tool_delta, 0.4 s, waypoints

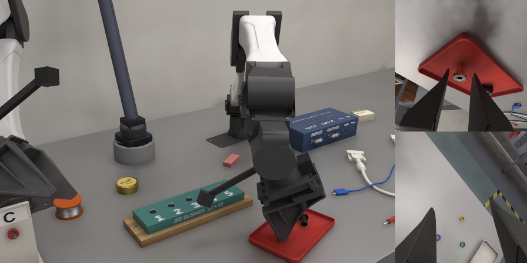R -174 268 457, 69 60 -41, -2 -55 -84, 75. L 140 428 597, 44 90 -3, 9 -1 100, 32. Camera 455, 0 38 92, 100 0 0

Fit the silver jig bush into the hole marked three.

L498497496501500499500
